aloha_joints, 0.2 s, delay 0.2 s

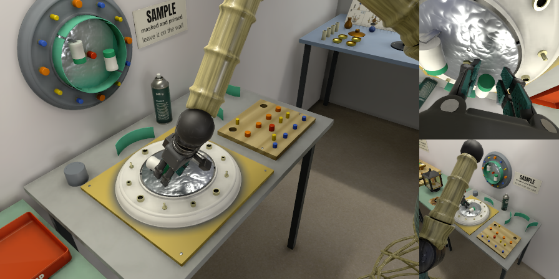R joints 129 15 23 112 80 43 -56, 773 -192 68, 40 -28 -87, 56 83 -1, 45. Torso joints 629. Base. Camera 577 495 691, 9 -80 -59, -100 -9 -3
[2.258, 0.253, 0.406, 1.948, 1.400, 0.753, -0.975, 0.40, 0.629, 0.000, 0.000, 0.000]

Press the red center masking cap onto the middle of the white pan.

[2.280, 0.253, 0.411, 1.966, 1.409, 0.761, -0.976, 0.40, 0.630, 0.000, 0.000, 0.000]
